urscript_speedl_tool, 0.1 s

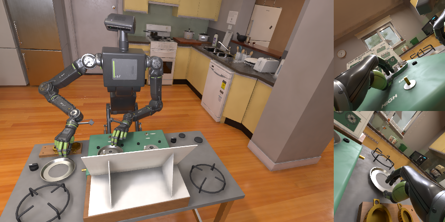R -463 753 749, -2 90 -43, -7 -43 -90, 22, tips 15 28 124, 24 65 126, 6 66 125, -10 40 66, -21 40 59. L -217 721 820, -7 61 -79, 4 80 61, 6, tips 15 -40 121, 25 -61 125, 7 -61 125, -10 -41 58, -22 -40 53. Camera 799, 5 50 87, 99 -11 0

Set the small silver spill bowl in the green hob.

speedl(in_tool([0.000, 0.000, 0.000, 0.00, 0.00, 0.00]), a=5) # right
rq_move(197) # right
set_thumb([0.000, 0.000, 0.000]) # right
set_index([0.000, 0.000, 0.000]) # right
set_middle([0.000, 0.000, 0.000]) # right
set_ring([0.000, 0.000, 0.000]) # right
set_little([0.000, 0.000, 0.000]) # right
speedl(in_tool([0.000, 0.000, 0.000, 0.00, 0.00, 0.00]), a=5) # left
rq_move(201) # left
set_thumb([0.001, 0.022, -0.002]) # left
set_index([0.000, 0.000, 0.000]) # left
set_middle([0.000, 0.000, 0.000]) # left
set_ring([0.001, 0.015, -0.005]) # left
set_little([0.008, 0.009, 0.030]) # left
